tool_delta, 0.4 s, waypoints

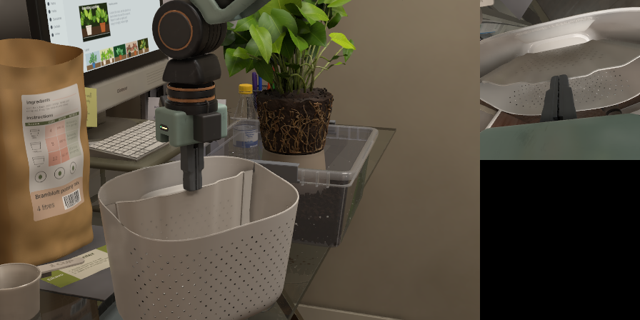R -65 321 938, 0 100 0, 77 0 64, 0. Camera 1242, 0 27 96, 100 0 0

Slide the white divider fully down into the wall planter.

R500500531500500501501
